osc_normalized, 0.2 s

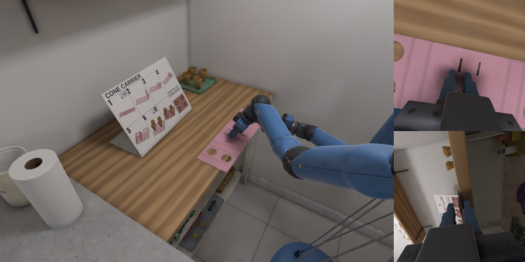R 562 -372 863, 99 13 0, 0 0 -100, 20. L 615 -135 880, 45 8 -89, 17 -99 0, 20. Base. Camera 193 610 1591, 50 -58 -64, -76 -65 0

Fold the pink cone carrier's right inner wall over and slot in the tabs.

[0.041, -0.003, -0.001, -0.002, -0.004, 0.001, 1.00, 0.000, 0.000, 0.000, 0.000, 0.000, 0.000, 0.58, 0.000, 0.000, 0.000]
